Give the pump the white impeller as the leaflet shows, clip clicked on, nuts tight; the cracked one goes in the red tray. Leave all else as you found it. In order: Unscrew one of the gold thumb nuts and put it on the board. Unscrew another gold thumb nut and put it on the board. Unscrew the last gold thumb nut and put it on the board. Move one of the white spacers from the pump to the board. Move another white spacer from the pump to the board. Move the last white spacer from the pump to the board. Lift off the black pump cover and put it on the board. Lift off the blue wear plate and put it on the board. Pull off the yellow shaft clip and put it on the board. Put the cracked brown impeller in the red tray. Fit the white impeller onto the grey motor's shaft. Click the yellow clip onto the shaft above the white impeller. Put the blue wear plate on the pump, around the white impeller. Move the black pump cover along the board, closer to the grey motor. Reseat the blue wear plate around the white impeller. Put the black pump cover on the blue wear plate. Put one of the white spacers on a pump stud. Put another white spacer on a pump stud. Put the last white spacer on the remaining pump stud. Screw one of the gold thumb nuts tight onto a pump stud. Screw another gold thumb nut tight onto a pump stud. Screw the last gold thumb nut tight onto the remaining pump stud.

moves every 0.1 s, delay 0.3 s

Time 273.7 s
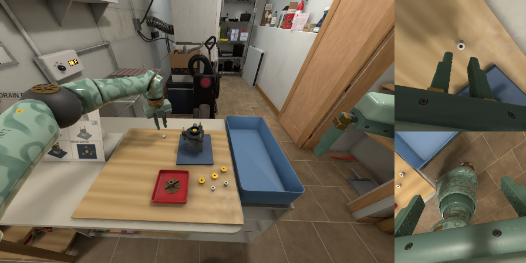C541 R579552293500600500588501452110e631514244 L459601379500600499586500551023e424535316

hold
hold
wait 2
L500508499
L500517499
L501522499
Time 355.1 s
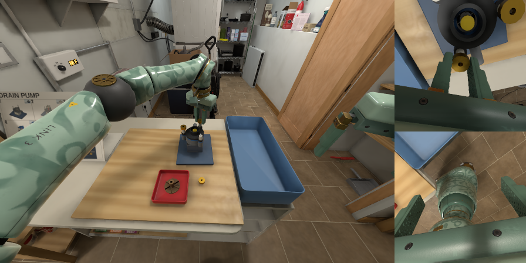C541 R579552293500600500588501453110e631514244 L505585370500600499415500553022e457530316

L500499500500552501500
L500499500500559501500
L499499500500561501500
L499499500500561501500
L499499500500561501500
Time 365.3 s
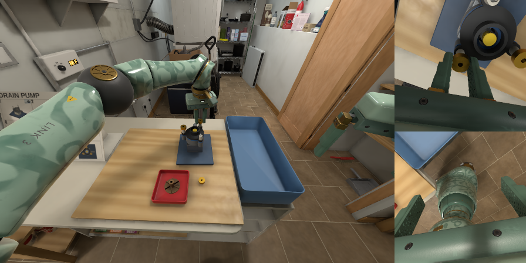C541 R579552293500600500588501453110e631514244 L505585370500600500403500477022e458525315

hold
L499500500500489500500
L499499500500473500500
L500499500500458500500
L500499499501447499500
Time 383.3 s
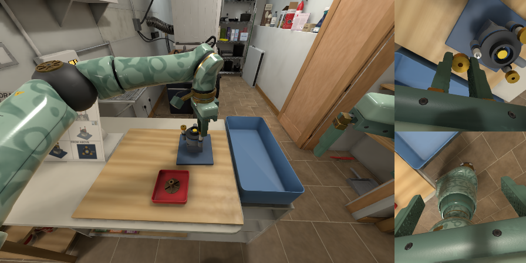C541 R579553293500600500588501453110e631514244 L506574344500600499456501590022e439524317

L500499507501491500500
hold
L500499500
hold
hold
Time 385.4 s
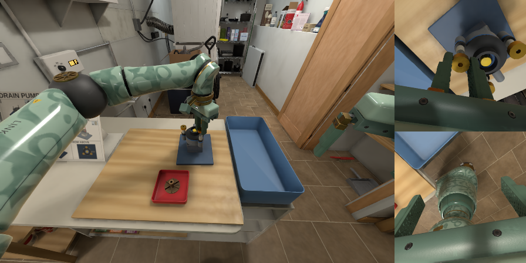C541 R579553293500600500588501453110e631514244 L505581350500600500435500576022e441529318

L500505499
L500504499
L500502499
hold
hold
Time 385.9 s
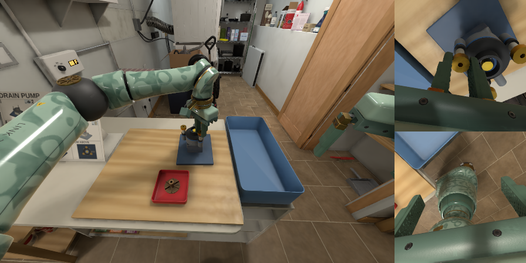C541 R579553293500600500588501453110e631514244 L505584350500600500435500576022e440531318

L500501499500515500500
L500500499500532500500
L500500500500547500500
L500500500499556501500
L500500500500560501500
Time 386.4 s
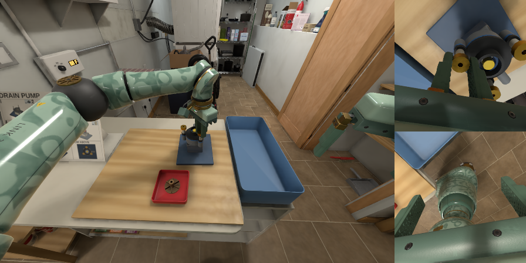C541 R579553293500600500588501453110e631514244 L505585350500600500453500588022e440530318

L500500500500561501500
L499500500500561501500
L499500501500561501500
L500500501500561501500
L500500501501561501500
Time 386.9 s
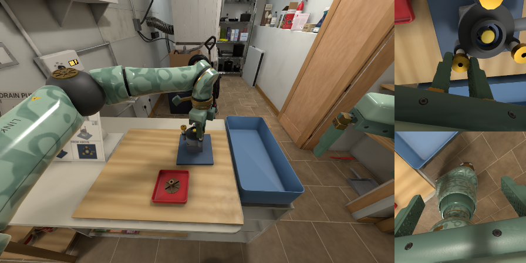C541 R579553293500600501588501453110e631514244 L505585349500600500556500583022e441527318

L500500501501561501500
L500500501500561501500
L500500501500561501500
L500500501500561501500
L501500501500561501500
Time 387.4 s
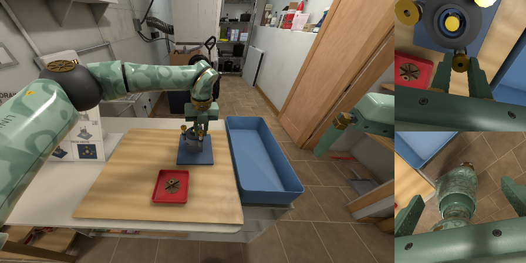C541 R579553293500600501588501453110e631514244 L505585349500600500600500497022e441524317

L501500501500561501500
L501500501501561500500
L501500501501561500500
L501500501500561501500
L501500501500561501500
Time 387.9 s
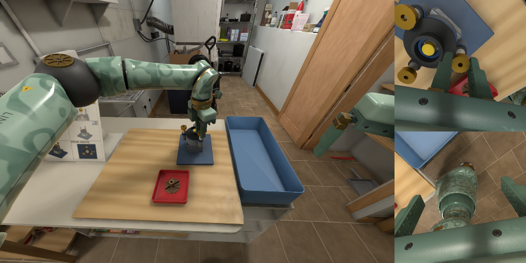C541 R579553293500600501588501453110e631514244 L505585349500600499530499405022e442521316

L501500500500561501500
L501500500500561500500
L501500500500561500500
L501500500500560501500
L501500500500552501500
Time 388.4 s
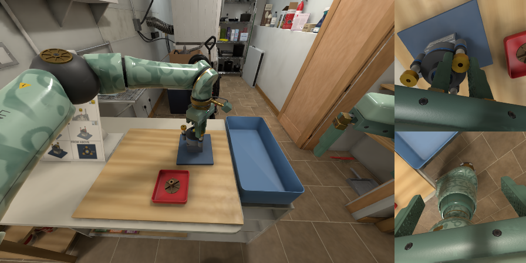C541 R579553293500600500588501453110e631514244 L505585350500600500427500432022e442519316

L501500500500541501500
L500500500500523500500
L500500500500508500500
hold
hold
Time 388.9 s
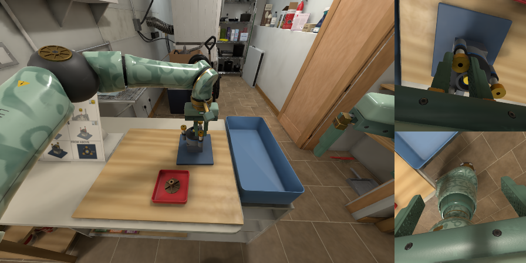C541 R579553293500600501588501453110e631514244 L505585350500600500400500505022e443518316

L500500500500500500510
L500500500500500500509
hold
hold
L500499499500497500500
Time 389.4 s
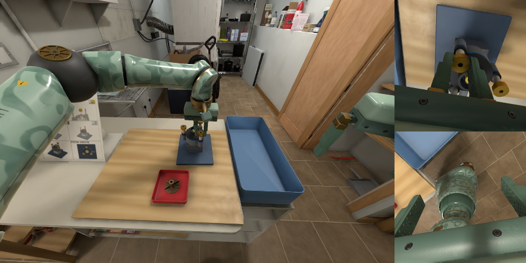C541 R579553293500600500588501453110e631514244 L505585350500600500400500508031e443518316

L500499499500484500500
L500499499500469500500
L500500499500455500500
L500500499501445500500
L500500499501440499500
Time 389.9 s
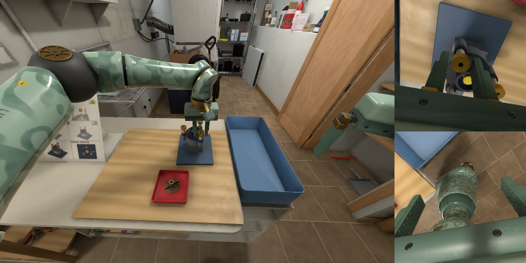C541 R579553293500600500588501453110e631514244 L505585350500600500400500492031e443518316

L500499499501439499500
L499499500500439499500
L499500500500439499500
L500500500500439499500
L500499499501439499500
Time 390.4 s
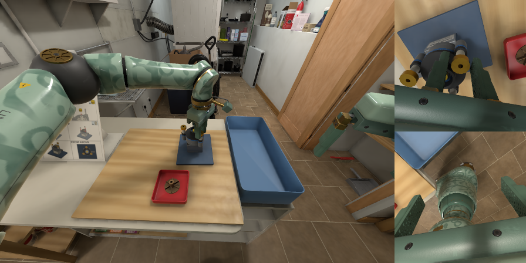C541 R579553293500600500588501453110e631514244 L505585349500600500456500410031e442519316

L500499499501439499500
L500500499500439500500
L500500500500439499500
L500500500500439499500
L499499499500439500500
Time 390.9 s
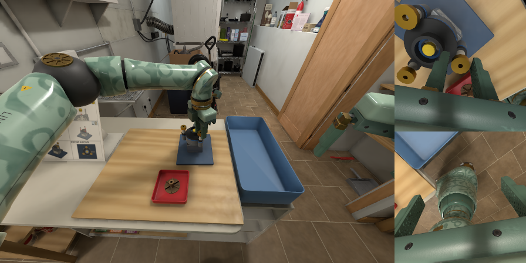C541 R579553293500600501588501453110e631514244 L505585350500600500570500429031e442521316

L500499499500439500500
L500500499501439500500
L500500499501439499500
L500499500501439499500
L500499500500439499500
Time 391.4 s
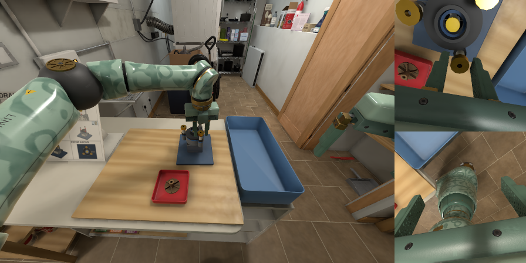C541 R579553293500600500588501453110e631514244 L505585350500600500594501533031e441524317

L500500499500439499500
L500500499500439499500
L499500499500439500500e500511502
L499500500500441500500
L500500500500449499500
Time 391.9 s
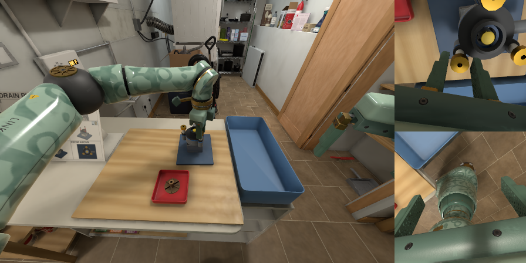C541 R579553293500600500588501453110e631514244 L505585349500600500511500599031e440527317

L500499500500460499487
L500499499500477500500
L500499499500492500500
L500499499500499500500
L500499499500503500495
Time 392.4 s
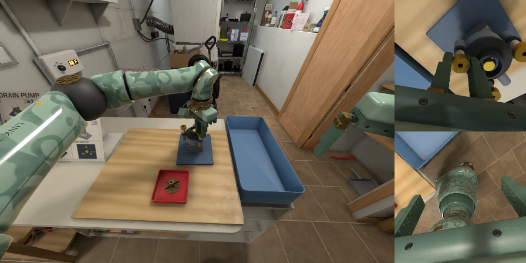C541 R579552293500600500588501452110e631514244 L505585349500600500437500578023e440531318

L500499499500516500500
L500499499500531500500
L500499500500546500500
L500499500500556501500
L500499500500560501500
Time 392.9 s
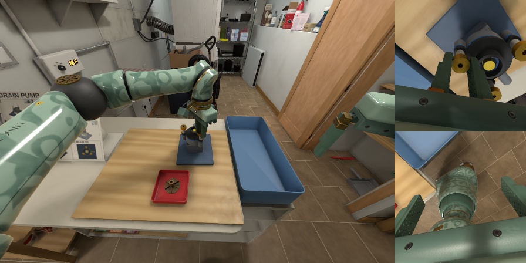C541 R579552293500600500588501453110e631514244 L505585349500600500447500585022e440530318

L500499500500560501500
L500499500500561501500
L500499500500561501500
L500499500500561501500
L500499501500561501500
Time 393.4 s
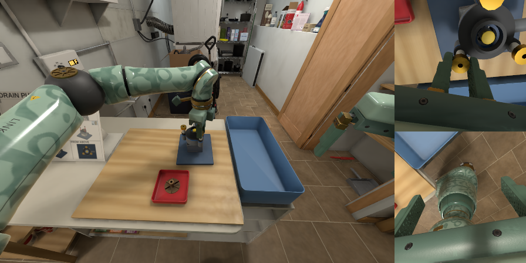C541 R579552293500600500588501453110e631514244 L505585349500600500546500589022e441527317

L500499501500561501500
L500499501501561501500
L500499501501561501500
L500499501500561501500
L500499501500561501500
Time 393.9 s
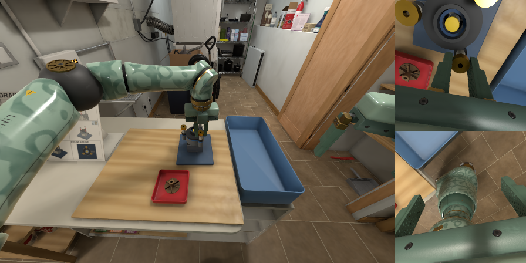C541 R579552293500600501588501453110e631514244 L505585349500600499600500497022e441524317

L501499501501561501500
L501499501501561500500
L501499501500561500500
L501499500500561501500
L501499500500561501500
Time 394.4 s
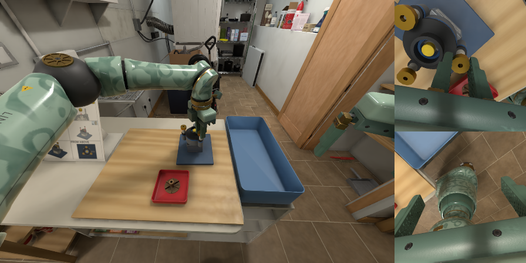C541 R579552293500600500588501453110e631514244 L505585349500600500530500405022e442521316

L501499500500561501500
L501499500500561500500
L501499500500561501500
L500499500500560501500
L500499500500552501500
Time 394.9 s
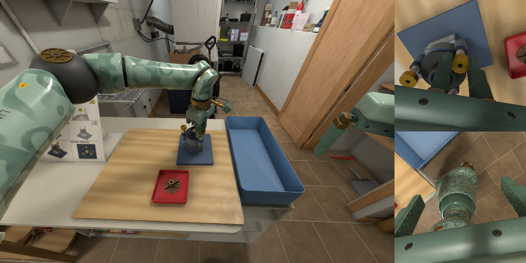C541 R579552293500600500588501453110e631514244 L505585349500600500435500424022e442519316

L500499500500541501500
L500499500500523501500
L500499500500508501500
hold
hold
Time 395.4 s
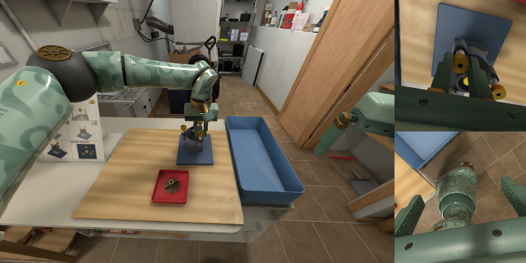C541 R579552293500600500588501453110e631514244 L505585349500600500400500507022e442518316

L500499500500500500510
L500499500500500500509
hold
hold
L500499499500497500500
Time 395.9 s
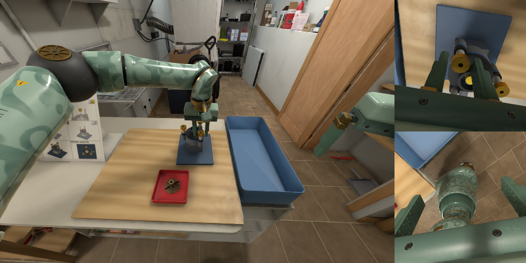C541 R579552293500600500588501453110e631514244 L505585350500600500400500508031e442518315

L500499499500484500500
L500499499500469500500
L500500499500455500500
L500500499501445499500
L499500499501440499500
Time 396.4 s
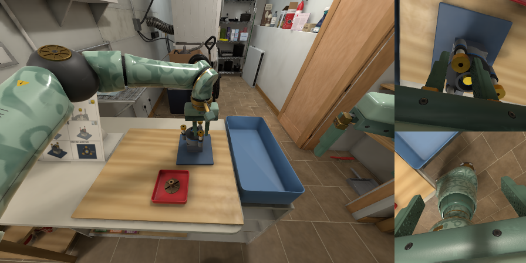C541 R579552293500600500588501453110e631514244 L505585349500600500401500485031e443518315

L499499500500439499500
L500499500500439499500
L500500499500439499500
L500500499500439499500
L500499500500439500500
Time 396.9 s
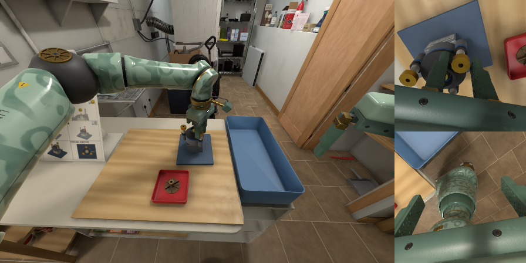C541 R579552293500600500588501453110e631514244 L505585350500600500456500410031e442519316

L500499500500439500500
L500500499501439499500
L499500499501439499500
L499500499500439499500
L500499499500439500500
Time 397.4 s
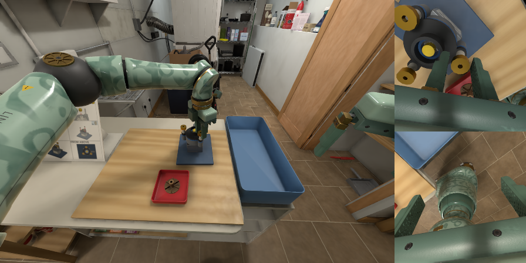C541 R579552293500600500588501453110e631514244 L505585350500600499562500421031e442521316

L500499500500439500500
L501499499501439499500
L500500499501439499500
L500500499500439500500
L500500500500439499500
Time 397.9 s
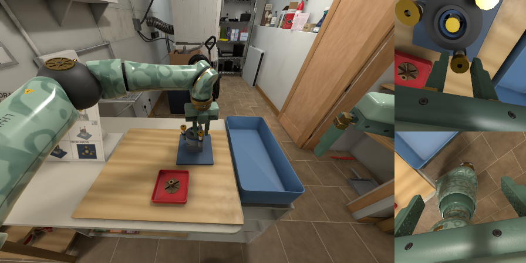C541 R579552293500600500588501453110e631514244 L505585349500600500594500533031e441523317

L500500500500439499500
L499499499500439499500
L499499499500439500500e498510501
L500500499500441500500
L500500500500449499500
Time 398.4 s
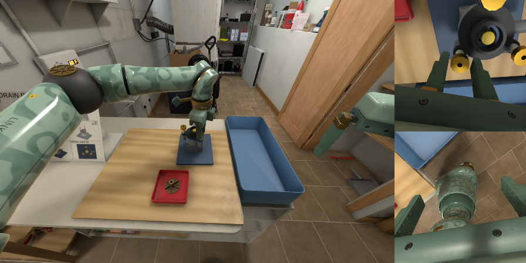C541 R579552293500600500588501453110e631514244 L505585349500600500511500599031e440526317

L500499500500460499487
L499500499500477500500
L500500499500492500500
hold
L500500499500503500500
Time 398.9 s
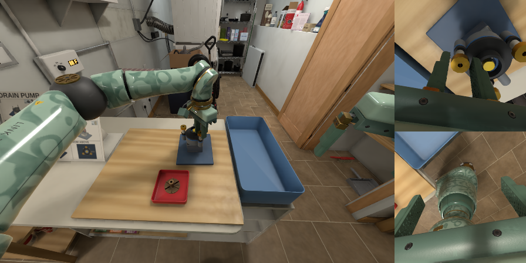C541 R579552293500600500588501453110e631514244 L505585349500600500437500578022e440530318

L500500499500516500495
L500500500500531500500
L500500500500546501500
L500500500500555501500
L500500500500560501500
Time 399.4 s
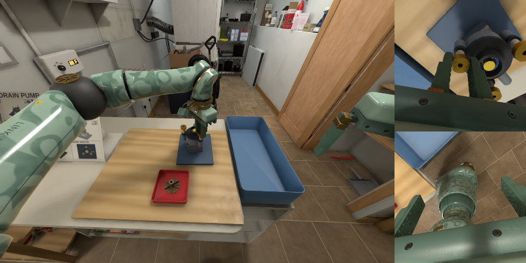C541 R579552293500600500588501453110e631514244 L505585349500600500447500585022e440530318

L500500500500561501500
L500500500500561501500
L500500500500561501500
L500500500500561501500
L500500500500561501500
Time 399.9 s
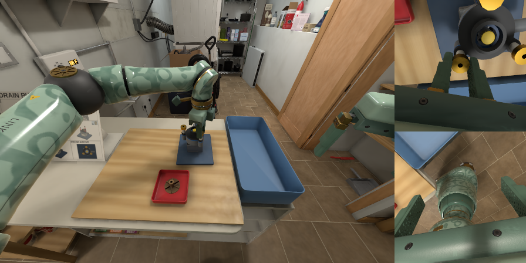C541 R579552293500600501588501453110e631514244 L505585349500600500556500583022e441526317

L500500500500561501500
L500500500500561501500
L500500500500561501500
L500500500500561501500
L500500500500561501500
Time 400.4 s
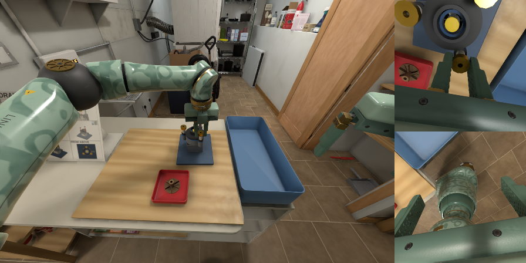C541 R579552293500600501588501453110e631514244 L505585349500600499600500497022e441523317

L500500500501561501500
L500500500500561501500
L500499500500561501500
L500499500500561500500
L500499500500561500500
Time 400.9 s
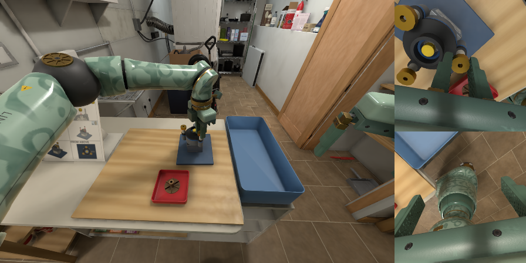C541 R579552293500600500588501453110e631514244 L505585349500600500530500405022e442520316

L500499500500561501500
L500499500500561501500
L500499500500561501500
L500499500500559501500
L500499500500552501500
